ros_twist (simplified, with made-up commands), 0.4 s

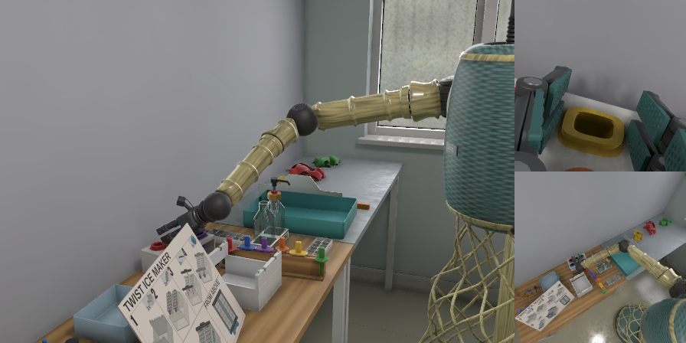R 1006 -280 912, 66 -54 -53, -63 -77 1, 63. Camera 908 1301 1545, -12 -96 -27, -99 12 -1

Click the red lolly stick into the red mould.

twist: {linear: {x: -0.116, y: 0.058, z: 0.062}, angular: {x: 0.16, y: 0.18, z: -0.28}}
gripper: {position: 0.048}
